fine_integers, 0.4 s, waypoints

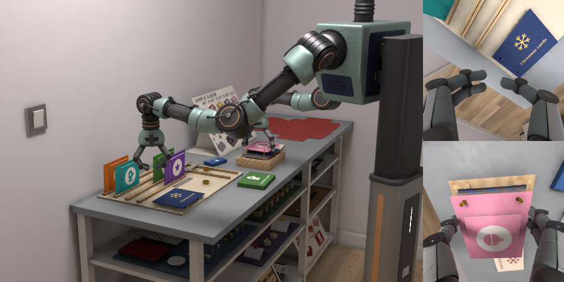R 605 -132 80, 0 -4 -100, 96 29 -1, 115, tips 0 -68 146, 12 63 146, -12 64 147. L 532 516 146, 0 0 -100, -61 -80 0, 21, tips 0 19 129, 12 -18 131, -12 -19 130. Base. Camera -898 1633 741, 69 -68 -26, -70 -71 0
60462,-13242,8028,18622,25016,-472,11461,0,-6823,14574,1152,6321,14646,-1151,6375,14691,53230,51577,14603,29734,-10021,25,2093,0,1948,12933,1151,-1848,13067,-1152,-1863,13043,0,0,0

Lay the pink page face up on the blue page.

60483,-13301,6558,18504,25086,-467,10008,0,-5713,14856,1152,5389,14802,-1151,5539,14844,53242,51577,14601,29732,-10022,25,2080,0,1889,12931,1152,-1797,13057,-1151,-1789,13039,0,8,3
